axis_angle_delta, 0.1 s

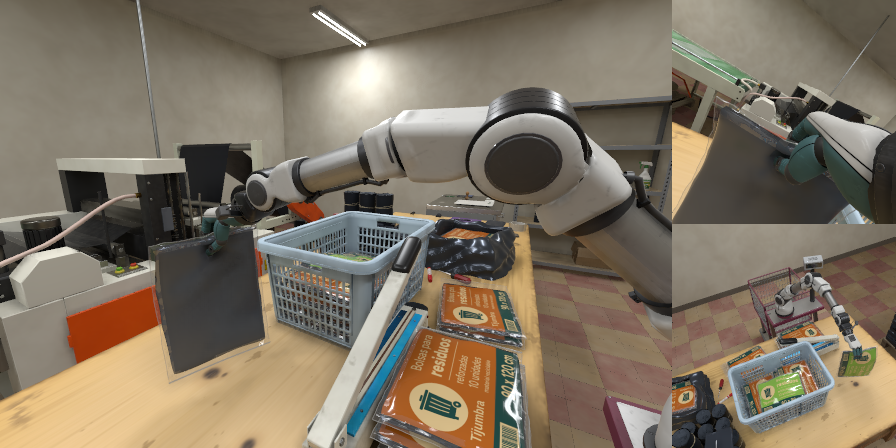R 1120 23 305, 38 1 -93, 91 -16 37, 0, tips 23 48 120, 22 61 127, 4 55 123, -12 59 120. Camera 563 427 514, 50 -84 -23, -86 -51 -1

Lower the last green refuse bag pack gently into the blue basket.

position: 0.5 0.0 4.7; rotation: -0.77 -0.63 -0.06 1.0; thumb: -0.2 2.6 -1.6; index: -0.3 -3.1 -1.4; middle: 0.1 -0.8 -0.4; ring: 0.0 -0.1 0.0
